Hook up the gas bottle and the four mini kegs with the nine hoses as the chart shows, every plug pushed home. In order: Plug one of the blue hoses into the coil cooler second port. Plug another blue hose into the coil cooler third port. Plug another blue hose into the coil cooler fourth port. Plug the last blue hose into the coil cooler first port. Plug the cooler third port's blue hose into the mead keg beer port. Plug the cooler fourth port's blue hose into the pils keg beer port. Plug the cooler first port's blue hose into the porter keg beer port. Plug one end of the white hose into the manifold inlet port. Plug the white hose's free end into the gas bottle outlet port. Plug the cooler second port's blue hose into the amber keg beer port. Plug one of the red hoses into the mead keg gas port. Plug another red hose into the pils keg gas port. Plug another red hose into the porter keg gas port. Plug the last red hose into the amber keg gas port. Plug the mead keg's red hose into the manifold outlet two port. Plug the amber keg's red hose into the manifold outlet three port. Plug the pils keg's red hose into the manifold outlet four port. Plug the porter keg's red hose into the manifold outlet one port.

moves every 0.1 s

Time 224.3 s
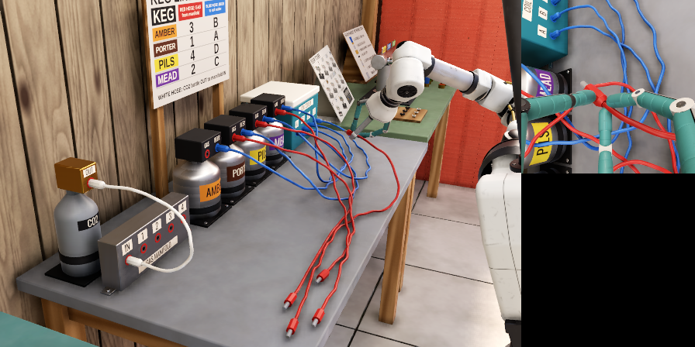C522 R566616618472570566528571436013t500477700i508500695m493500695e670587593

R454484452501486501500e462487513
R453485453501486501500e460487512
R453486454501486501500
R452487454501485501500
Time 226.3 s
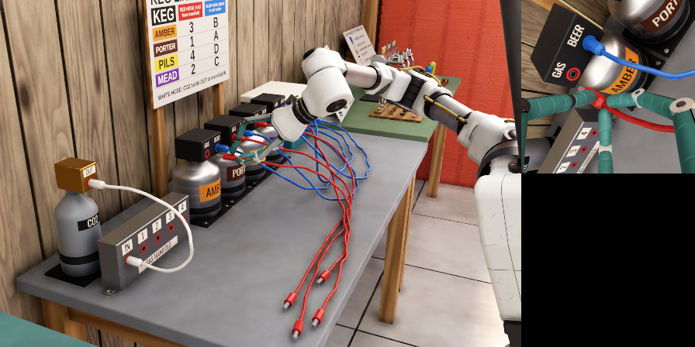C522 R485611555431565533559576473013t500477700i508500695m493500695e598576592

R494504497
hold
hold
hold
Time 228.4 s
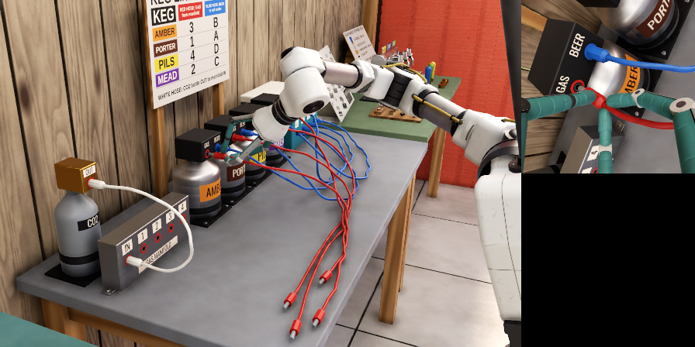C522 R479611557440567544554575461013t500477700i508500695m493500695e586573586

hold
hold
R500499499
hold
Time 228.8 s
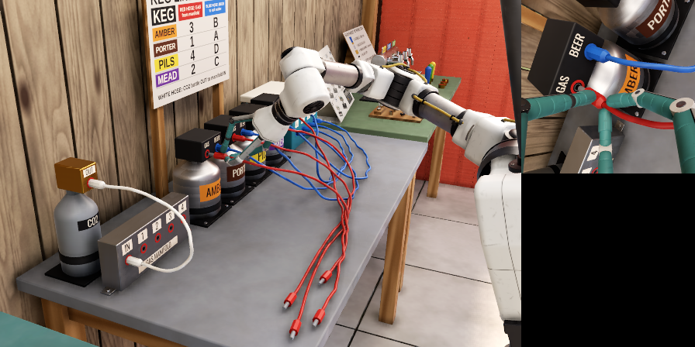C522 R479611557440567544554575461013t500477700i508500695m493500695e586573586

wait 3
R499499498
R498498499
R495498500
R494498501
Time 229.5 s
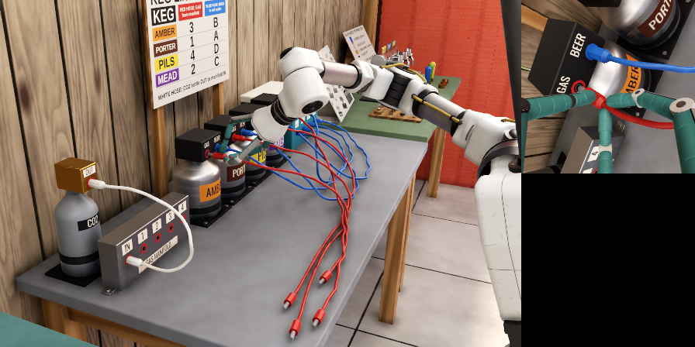C522 R479611557440567544554575461013t500477700i508500695m493500695e586573586

R493498502501500501500
R492499503504497505500
R491500503507494510500
R490501505509492514500m516495493
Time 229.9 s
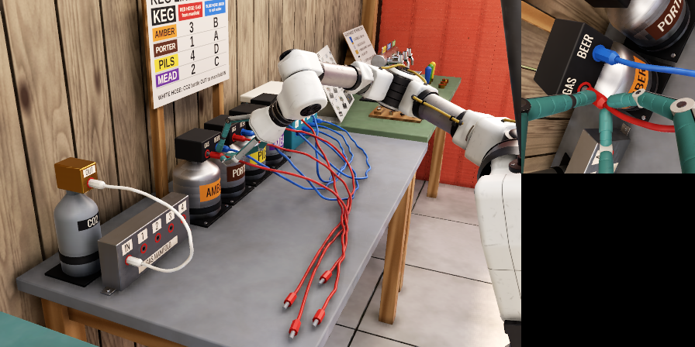C522 R476610558436563545552578465012t500478699i509501695m493501695e586574586

R489501506510491516500m517493492
R485500507510490517500m519492491
R481499510509491517500i483495494m519491491
R479499511507493512500i481493493m519490491e513512508
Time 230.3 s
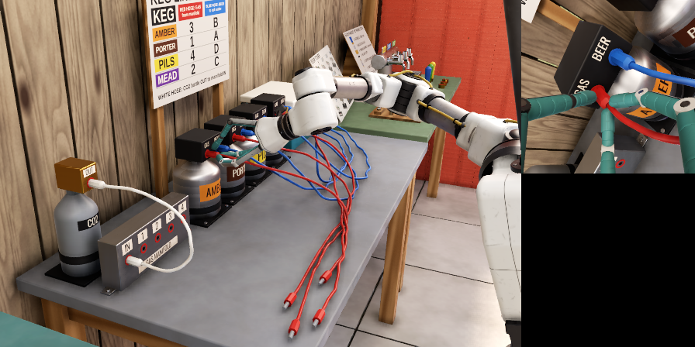C522 R473610559422546543540589478013t500478699i510503694m494504694e592579590

R482497509i480491493m520489491e506506504
R482497509502499504500e501503501
R483498508e500503501
R492499505e504502502
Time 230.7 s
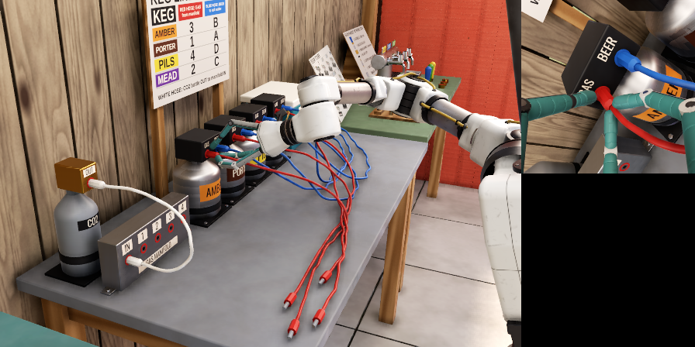C522 R472610559419541542536591482016t500478699i511506694m495507693e594580591

R501501501501500502500
R507501498
R509501496
R508499496
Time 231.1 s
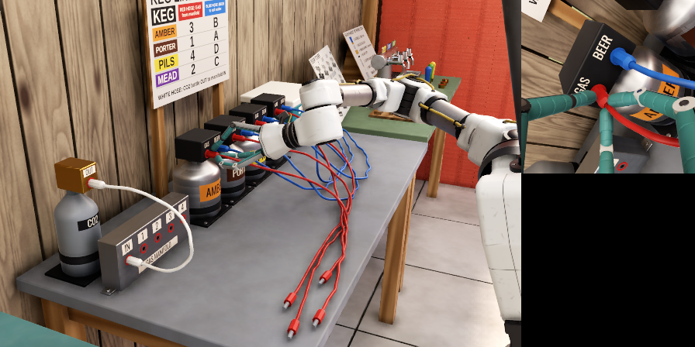C522 R473611559418540542535592482012t500478699i510500695m494500694e595580592

Ri479496492m521494491
hold
Ri479497492m522495490
Ri478496491m523494489
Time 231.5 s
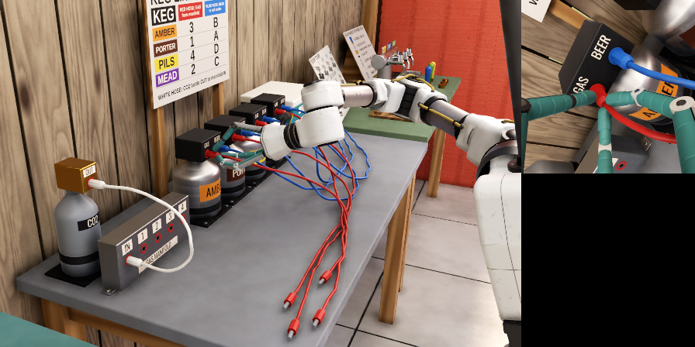C522 R474611559418539542535592482012t500478699i509498695m494499694e596580592

Ri477495490m524493489
Ri512514505m485514506
Ri514516505m482517506
R504497497i514517505m480518506
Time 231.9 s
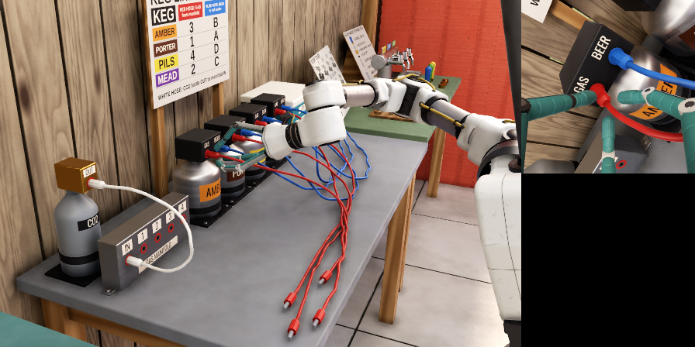C522 R475611559418539542535592482033t500478699i520512700m480513700e596580592

R503498497i503504501m495503501
R506495496i497498499m503496499
R512490492i496496499m505495499
R520485487500498499500i498497499m503497499
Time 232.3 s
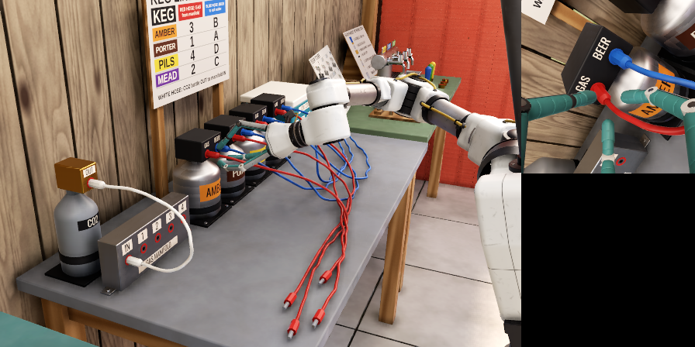C522 R477609557418539542535592482032t500478699i519512700m480511700e597580592

R530481479499495499500e518489505
R538481472499491497500e526488508
R544485466498485495500e537491511
R545491462498480494500e544496512
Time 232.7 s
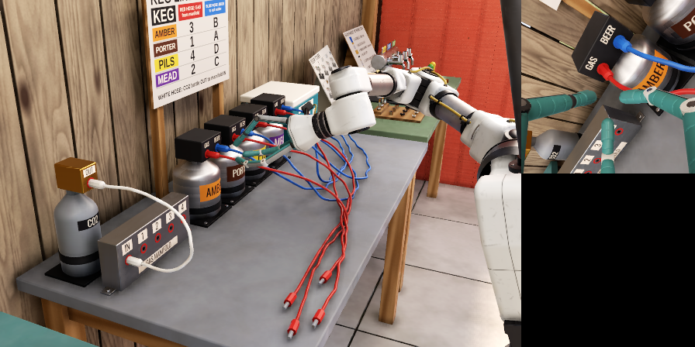C522 R489604548415543532540590485031t500478699i519511699m481511699e604576594

R544496459498477493500e545499511
R543502456498476493500
R540507454499476493500
R538511454499476492500
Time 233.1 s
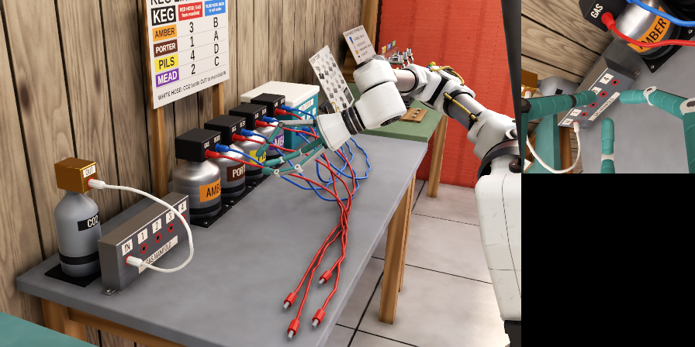C522 R503606533414550508549587496031t500478699i519511699m481511699e616576597

R536514454500476492500
R534516454500476492500e523508504
R533519453500476493500e519508503
R531521453501476493500
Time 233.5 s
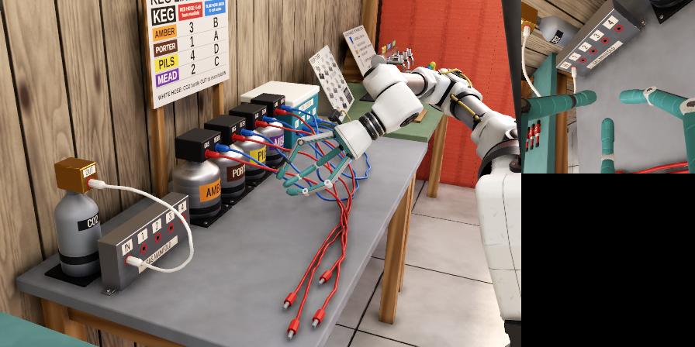C522 R514612516419557486556582511031t500478699i519511699m481511699e623578599

R530523452501476493500
R528524453502476492500
R527525452502476492500
R526527452503476493500
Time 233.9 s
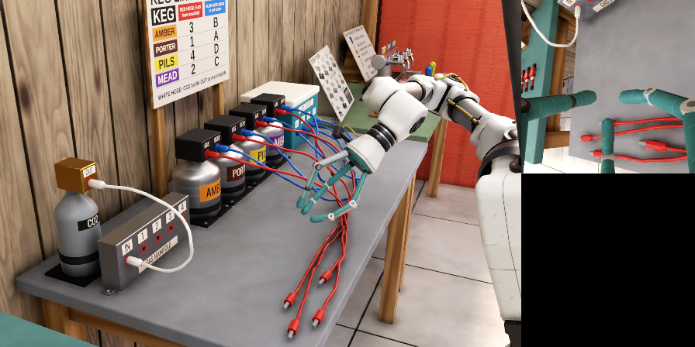C522 R524621500431564467558577528031t500478699i519511699m481511699e621581599

R525528452503476493500e479511498
R524529452504476494500e474510496
R522530452504476494500e468510494
R520529455505477495500
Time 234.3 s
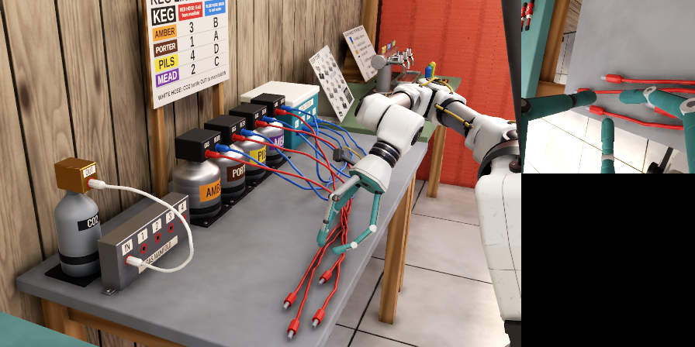C522 R533631484446570453553571546031t500478699i519511699m481511699e611583597

R517528460504480495500
R513525467503485496500
R510521473502491498500
R507515481501495499500
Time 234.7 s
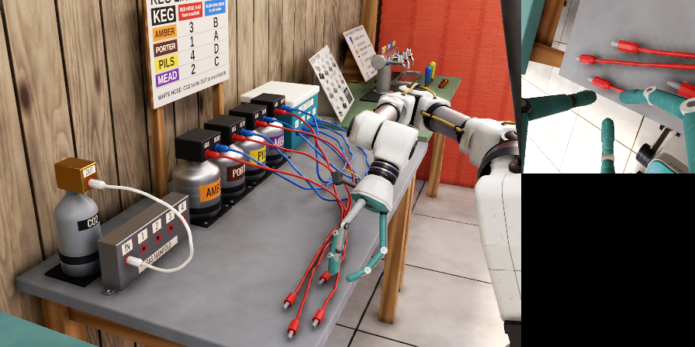C522 R538640473457574448547568557031t500478699i519511699m481511699e599587594

R504508489
hold
R501501497
hold
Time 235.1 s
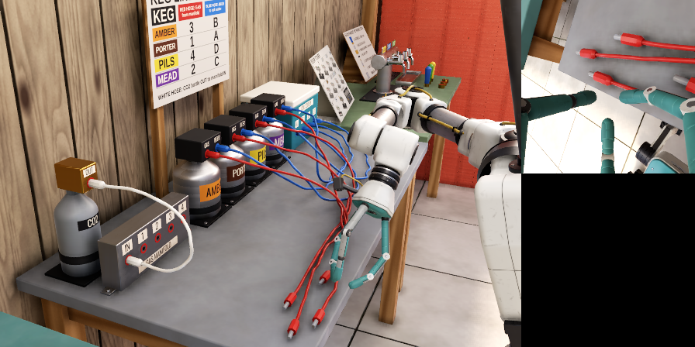C522 R538641471458574447546567557031t500478699i519511699m481511699e597588593

hold
Ri493496500m508496500
hold
hold
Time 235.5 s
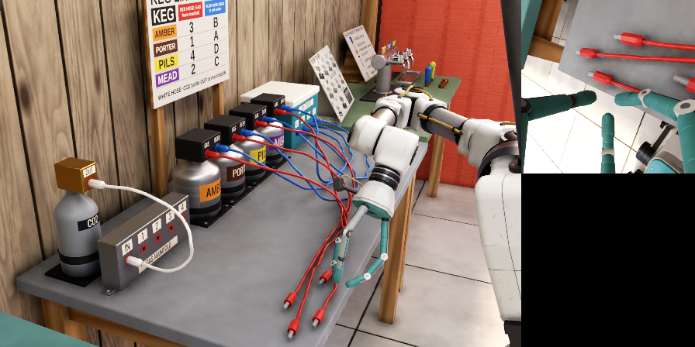C522 R538641471458574447546567557021t500478699i513507699m488507699e597588593

hold
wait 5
R489507492
R478514485501500500500
R473521481
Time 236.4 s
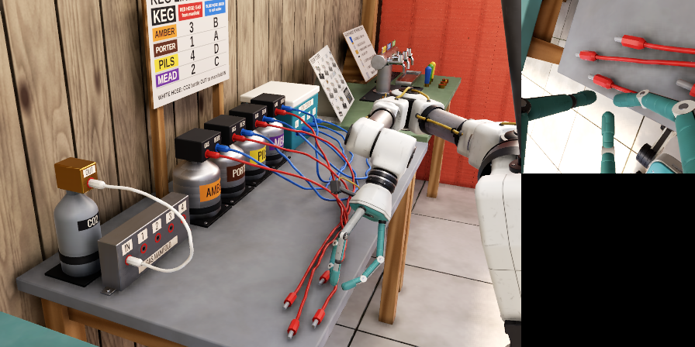C522 R536643470458574447546567558019t500478699i512507699m489506699e593589592

R475522483e474512487
R484521488
R492519492
R497515496
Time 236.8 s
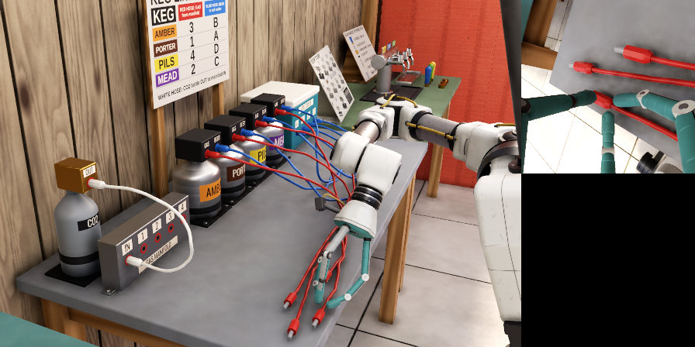C522 R529650465458574448547567558019t500478699i512507699m489506699e585593588

R500510497
hold
hold
hold
